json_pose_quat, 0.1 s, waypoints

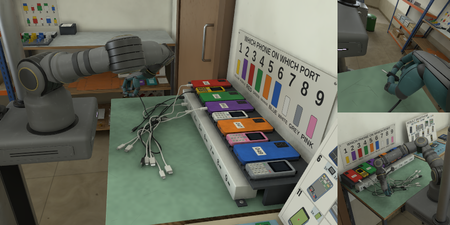R 292 204 61, -29 -24 -93, -65 76 0, 0, tips 15 30 90, 17 46 92, 6 38 52. Base. Camera 297 -776 502, 14 88 -46, 99 -15 1
{"arm": {"position": [0.292, 0.204, 0.061], "rotation": [0.181, 0.340, -0.921, 0.066], "gripper": 0.000, "thumb": [0.015, 0.030, 0.090], "index": [0.017, 0.046, 0.092], "middle": [0.006, 0.038, 0.052]}, "base": [0.000, 0.000, 0.000]}

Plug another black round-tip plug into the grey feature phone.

{"arm": {"position": [0.292, 0.206, 0.062], "rotation": [0.180, 0.343, -0.920, 0.066], "thumb": [0.016, 0.040, 0.085], "index": [0.018, 0.035, 0.086]}}
